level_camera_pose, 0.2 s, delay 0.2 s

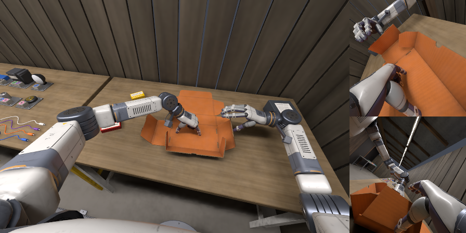R 248 471 392, -76 63 14, -62 -78 10, 96, tips 15 -12 123, 21 106 124, 3 106 125, -13 107 121, -27 101 104. L 74 579 413, 1 100 1, -99 1 13, 72, tips 15 14 122, 15 -103 125, 6 -43 74, -10 -40 66, -22 -39 59. Base. Camera 592, 0 74 67, 100 0 0
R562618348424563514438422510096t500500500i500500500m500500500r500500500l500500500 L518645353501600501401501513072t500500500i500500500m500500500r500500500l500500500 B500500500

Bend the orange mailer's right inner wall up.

R550613350420559510442419508096t500506502i500499500l499503498 L518649353500600500401500513056t501494501i501511503
